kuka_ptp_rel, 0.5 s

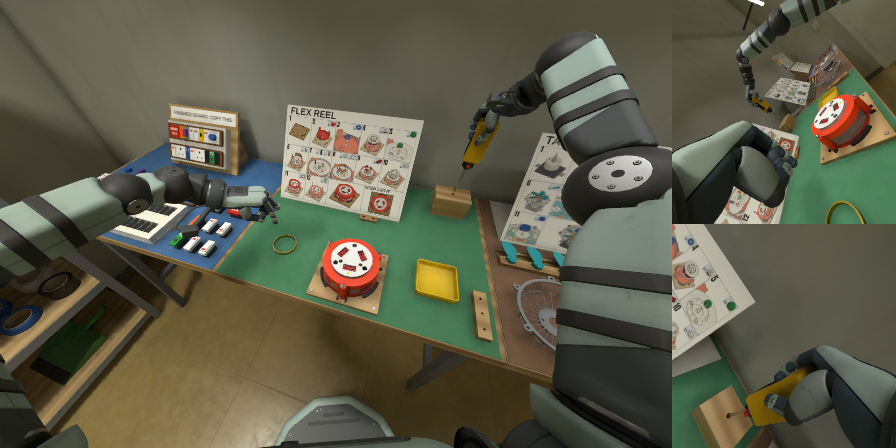R joints 129 24 31 29 49 -47 -58, 670 -394 255, 6 7 -100, 99 -9 6, 25, tips 12 23 103, 17 53 104, -3 69 106, -15 65 102. L joints 123 53 56 98 12 -44 -91, 511 119 146, 7 -42 -91, -14 89 -42, 0, tips 17 -37 67, 15 -40 104, 5 -37 62, -9 -34 55. Torso joints 639. Base. Camera 136 -5 520, 69 -4 -72, -6 -100 0

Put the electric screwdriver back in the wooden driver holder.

R: PTP_REL {A1 -0.21, A2 0.09, A3 0.13, A4 0.04, A5 -0.18, A6 0.19, A7 0.07}
R: GRIP(9.9)
L: PTP_REL {A1 -0.02, A2 -0.07, A3 0.02, A4 -0.06, A5 0.00, A6 -0.01, A7 0.04}
